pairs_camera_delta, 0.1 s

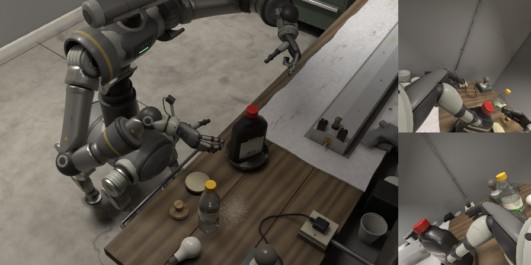R 47 -2 1248, 87 -9 48, 41 68 -61, 81, tips 13 -10 103, 17 87 105, 3 90 105, -11 90 102, -23 88 86. L 251 -208 1268, -62 78 -9, -72 -51 47, 53, tips 13 5 105, 13 -84 105, 5 -37 63, -8 -33 55, -18 -33 50. Camera 1106, 1 -68 -73

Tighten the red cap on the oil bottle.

R: position x=-1 y=-2 z=-1 grip=-1 thumb thumb_x=+0 thumb_y=+1 thumb_z=+1 index index_x=+0 index_y=+2 index_z=+0 middle middle_x=+0 middle_y=+0 middle_z=+0 ring ring_x=+0 ring_y=+0 ring_z=+0 little little_x=+0 little_y=+0 little_z=+0 | L: position x=+0 y=+0 z=+0 grip=-1 thumb thumb_x=+0 thumb_y=+0 thumb_z=+0 index index_x=+0 index_y=+0 index_z=+0 middle middle_x=+0 middle_y=+0 middle_z=+0 ring ring_x=+0 ring_y=+0 ring_z=+0 little little_x=+0 little_y=+0 little_z=-1
